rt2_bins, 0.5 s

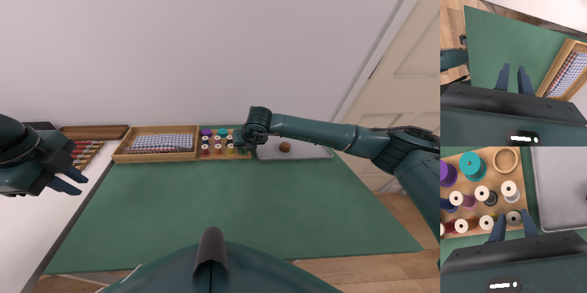R 549 -118 48, 50 2 -87, 6 -100 2, 31. L 317 312 152, 15 0 -99, 99 0 15, 18. Base. Camera 113 -4 437, 75 -3 -66, -4 -100 0

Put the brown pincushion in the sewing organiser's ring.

0 128 127 138 128 128 128 172 128 128 128 128 128 128 213 128 128 128
